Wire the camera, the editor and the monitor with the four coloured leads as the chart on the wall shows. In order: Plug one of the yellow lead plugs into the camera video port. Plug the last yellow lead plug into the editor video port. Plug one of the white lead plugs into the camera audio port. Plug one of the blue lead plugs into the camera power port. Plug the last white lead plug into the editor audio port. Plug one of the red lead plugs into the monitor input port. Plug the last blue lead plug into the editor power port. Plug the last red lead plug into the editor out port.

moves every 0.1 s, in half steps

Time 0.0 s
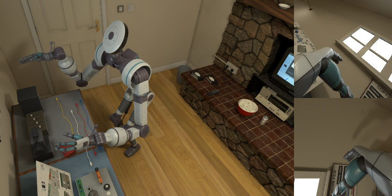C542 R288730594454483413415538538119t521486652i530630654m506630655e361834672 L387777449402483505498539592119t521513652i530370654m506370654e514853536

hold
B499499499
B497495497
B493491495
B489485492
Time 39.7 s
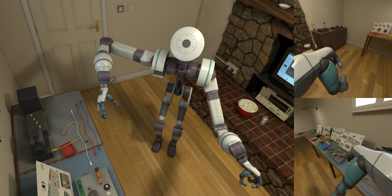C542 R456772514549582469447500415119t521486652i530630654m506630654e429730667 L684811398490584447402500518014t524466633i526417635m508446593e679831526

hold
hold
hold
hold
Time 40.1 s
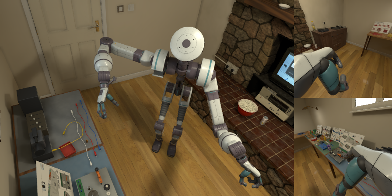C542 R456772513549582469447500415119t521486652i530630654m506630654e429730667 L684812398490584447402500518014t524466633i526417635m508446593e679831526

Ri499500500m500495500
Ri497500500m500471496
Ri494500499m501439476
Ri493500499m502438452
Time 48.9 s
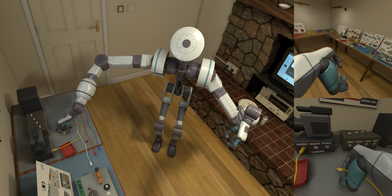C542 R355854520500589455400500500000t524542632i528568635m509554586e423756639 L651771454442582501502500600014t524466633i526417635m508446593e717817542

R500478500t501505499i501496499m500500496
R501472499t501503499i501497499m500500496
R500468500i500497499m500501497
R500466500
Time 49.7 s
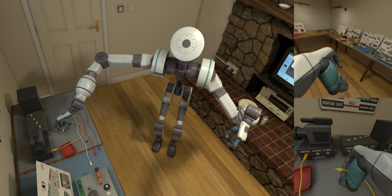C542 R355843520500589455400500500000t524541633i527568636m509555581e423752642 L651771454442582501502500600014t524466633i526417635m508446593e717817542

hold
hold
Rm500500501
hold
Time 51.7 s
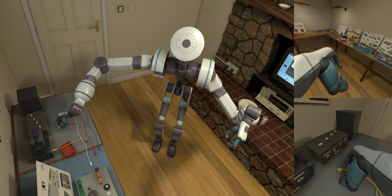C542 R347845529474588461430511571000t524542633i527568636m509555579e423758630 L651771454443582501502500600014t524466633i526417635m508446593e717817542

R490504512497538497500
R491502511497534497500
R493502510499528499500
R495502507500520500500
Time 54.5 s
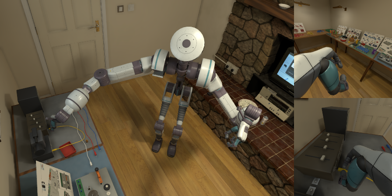C542 R331846524465590472462513592000t525542633i528569636m509555581e428768602 L651771454442582501502500600014t524466633i526417635m508446593e717817542

R496498498
Ri501495498
R497498500t501505498
Ri501494497m500500499
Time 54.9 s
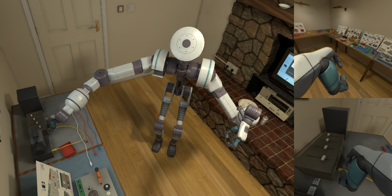C542 R330846524465590472462513592000t525542633i528568636m509555581e428768601 L651771454442582501502500600014t524466633i526417635m508446593e717817542

Rt501506498i501493497
Rt501507497i501493496m500500498
Rt502512494i502488493m500500501
R499500499t503519490i503482488m500500501
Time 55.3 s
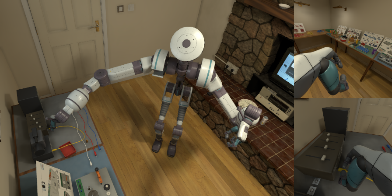C542 R330846524465590472462513592000t525542633i528568636m509555579e428768601 L651771454442582501502500600014t524466633i526417635m508446593e717817542

R497500497t503521489i504480487
R496498498t503522488i504479486m500500499
R494498500i504479486
R493500501
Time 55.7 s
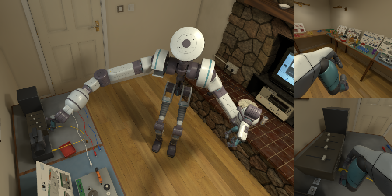C542 R330845523465590472462513592000t524543633i527568637m509555580e428768601 L651771454442582501502500600014t524466633i526417635m508446593e717817542

R494502500t504521489
R493504498
hold
R496500498
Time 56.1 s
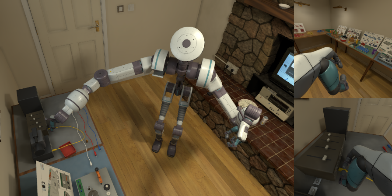C542 R330846523465590472462514592000t525543633i527568637m509555579e428768600 L651771454442582501502500600014t524466633i526417635m508446593e717817542

hold
R496500498
hold
hold
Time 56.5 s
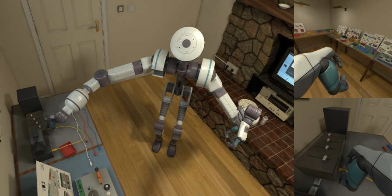C542 R329846523465590472462513592000t525543633i527568637m509555579e428768600 L651771454442582501502500600014t524466633i526417635m508446593e717817542

R493500498
R490500495500502500500
R487500495500504500500
R487500495 L499500499
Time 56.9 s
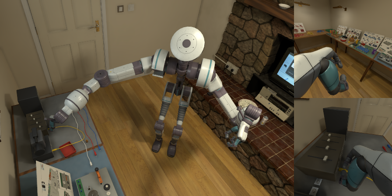C542 R329845523465590473463514592000t524543633i527569637m509555579e429769598 L651771454442582501502500600014t524466633i526417635m508446593e717817542

R486500494500502500500
R486500494500502500500
R488500492
R489500494
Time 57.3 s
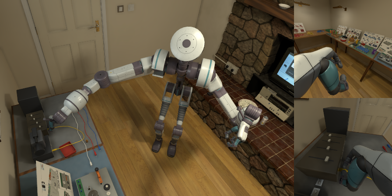C542 R328845522465590473464514592000t523544633i527569637m509555579e429769596 L651771454442582501502500600014t524466633i526417635m508446593e717817542

hold
R489500494
R489500494t505520489i505478485m500501499
R486500494
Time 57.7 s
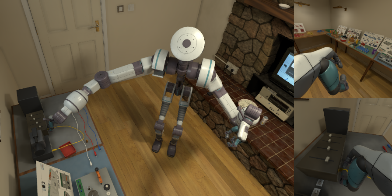C542 R327845522465590473464513592000t522544633i527569637m509556579e429769595 L651771454442582501502500600014t524466633i526417635m508446593e717817542

hold
hold
R489500494
hold
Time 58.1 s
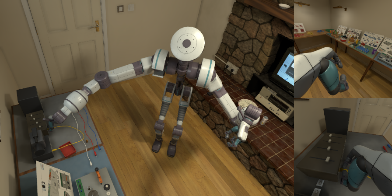C542 R327845522465590473464513592000t521544632i527569637m509556578e430769594 L652771454442582501502500600014t524466633i526417635m508446593e717817542

hold
hold
hold
R496500498
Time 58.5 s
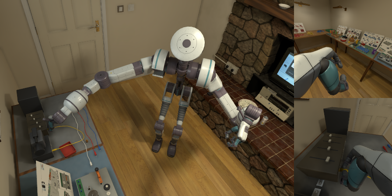C542 R327845522465590473464513592000t520544632i527569637m509556578e430769594 L651771454442582501502500600014t524466633i526417635m508446593e717817542

R501500501
R501500501
hold
hold
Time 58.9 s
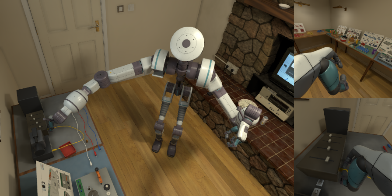C542 R327845522465590473464514592000t521544633i527569637m509556578e429769596 L651771454442582501502500600014t524466633i526417635m508446593e717817542

R496498498t504515492i504483489
Rt501505498i501494497
Rt500499500i500501500
hold
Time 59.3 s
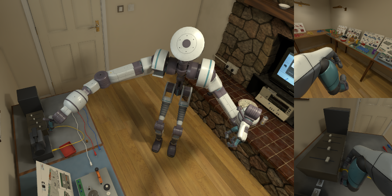C542 R327845522465590473464514592000t521543633i527569637m509556578e429769595 L651771454442582501502500600014t524466633i526417635m508446593e717817542

Rt501499500i500501500
Rt501499500i500501500
Rt500496500i499503500
Rt501493500i499509499m500499504
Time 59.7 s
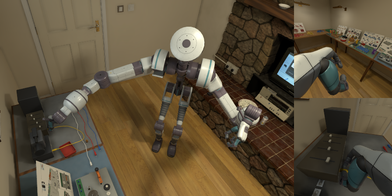C542 R327845522465590473464514592002t521542633i527571637m509556578e429769595 L651771454442582501502500600014t524466633i526417635m508446593e717817542

Rt502492500i499511498m500498509
Rt502496500i499507498m500498509
Rt502500500i500502499m500499508
Ri500499500m500500506
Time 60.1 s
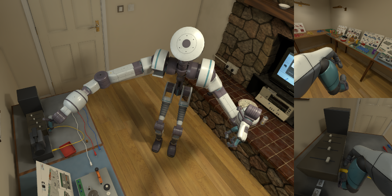C542 R327845522465590473464514592012t524535633i526581635m509554588e429769595 L651771454442582501502500600014t524466633i526417635m508446593e717817542

Rt500502500
hold
R501498501
R504484504m500500501
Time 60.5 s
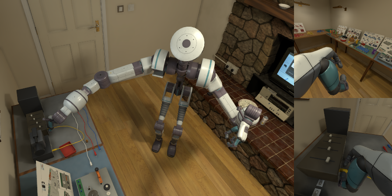C542 R327845522465590473464514592009t524537633i526580635m509554592e429769595 L651771454442582501502500600014t524466633i526417635m508446593e717817542

R508466509t501497501i500502500
R515450513i500503500
R522444518501500499500
R539438521503500500500t500499500
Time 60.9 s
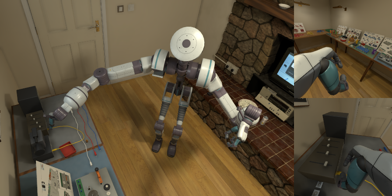C542 R329838524464590473464513592013t525535634i526582635m509554593e426765603 L651771454442582501502500600014t524466633i526417635m508446593e717817542

R553430525506500500500e482458566
R562422530506500500500
R564418531506500500500
R561426528
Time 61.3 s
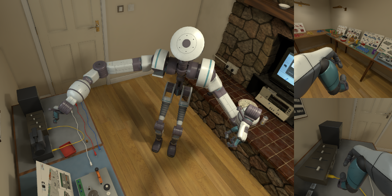C542 R341821530463590476464510593014t524534633i526583635m509554593e423756617 L651771454442582501502500600014t524466633i526417635m508446593e717817542

R551436523504500499500
R537454517504502499500
R525468510
R513484505
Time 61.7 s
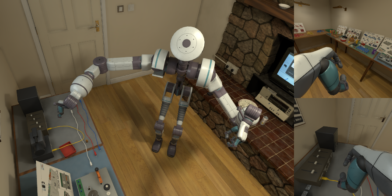C542 R349812534462590478464507593014t524534633i526583635m509554593e422752624 L651771454442582501502500600014t524466633i526417635m508446593e717817542

hold
R500500500501500499500
hold
hold
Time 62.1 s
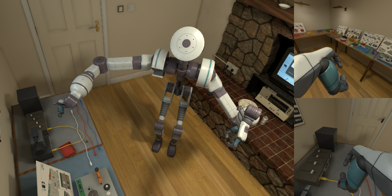C542 R350810534463590479465507593014t524534633i526583635m509554593e422752624 L651771454442582501502500600014t524466633i526417635m508446593e717817542

R503502497500492500500
R506504495500484500500
R512506492500476500500
R518508484500470500500
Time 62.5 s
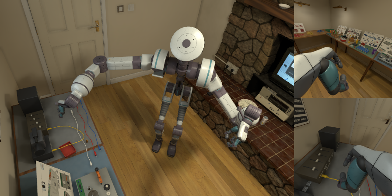C542 R351811533465590476456507590014t524534633i526583635m509554593e422752627 L651771454442582501502500600014t524466633i526417635m508446593e717817542

R528512474501466501500
R538518462501462501500
R549522453501460501500
R556524446499460501500
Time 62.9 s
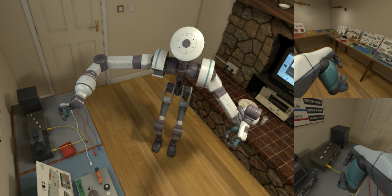C542 R357813527470590470438505578014t524534633i526583635m509554593e422751630 L651771454442582501502500600014t524466633i526417635m508446593e717817542

R565528438499460501500
R571532432499460501500
R574534427500462500500
R575532425499462501500
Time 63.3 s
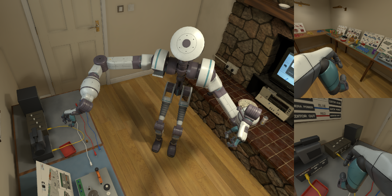C542 R373820512479590462417504556014t524534633i526583635m509554593e422753629 L651771454442582501502500600014t524466633i526417635m508446593e717817542

R575534425499464501500e501510475
R575534425499464501500
R574532424497464500500
R577534424499464499500
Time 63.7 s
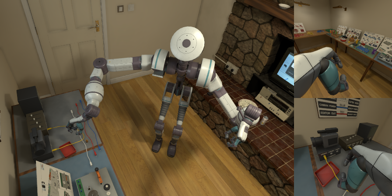C542 R388826496488590458406503533014t524534633i526583635m509554593e423756623 L651771454443582501502500600014t524466633i526417635m508446593e717817542

R574534427499462501500
R575532425499462501500
R572532428499462501500
R568532429497460500500
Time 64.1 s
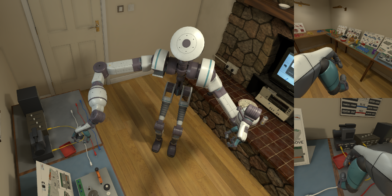C542 R404833481498590456400502508014t524534633i526583635m509554593e424761615 L651771454443582501502500600014t524466633i526417635m508446593e717817542

R561530436497460500500
R556526443497460500500e504508475
R549520450497460500500
R539516459497462500500
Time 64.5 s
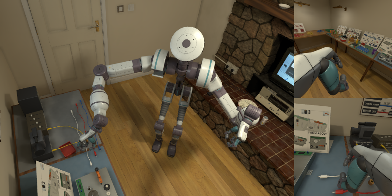C542 R416838469510590457402501480014t524534633i526583635m509554593e425764610 L651771454443582501502500600014t524466633i526417635m508446593e717817542

R525510471497466500500
R513508482497470500500
R506504489497478500500
R503502494497484500500
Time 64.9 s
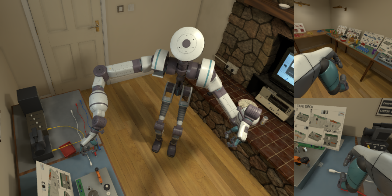C542 R420840465518589459408501460014t524534633i526583635m509554593e425764609 L651771454442582501502500600014t524466633i526417635m508446593e717817542

hold
hold
R499500501500500500500
hold
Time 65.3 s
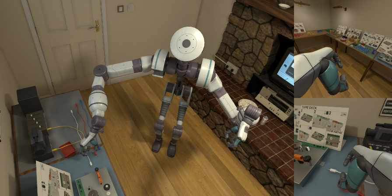C542 R421840464520589459410500457014t524534633i526583635m509554593e425764610 L651771454442582501502500600014t524466633i526417635m508446593e717817542

hold
R502512485500498500500
R504524466500496500500
R508536449500494500500
